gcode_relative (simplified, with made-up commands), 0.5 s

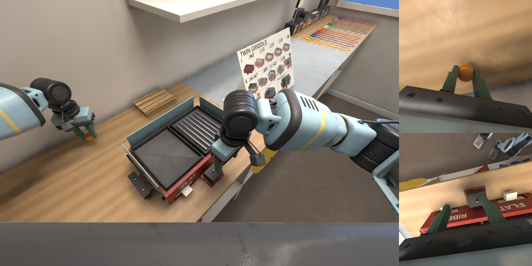R 389 -83 108, 1 1 -100, -71 71 0, 66. L 536 439 53, 0 0 -100, -26 97 0, 30. Base. Head 0 50. Camera 136 1 548, 64 0 -77, 0 -100 0

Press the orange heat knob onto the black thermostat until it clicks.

T1 G91 G1 X11.8 Y-103.2 Z9.7
T2 G91 G1 X-16.9 Y-71.4 Z84.5 A0.5 B-0.2 C0.0 S0.0
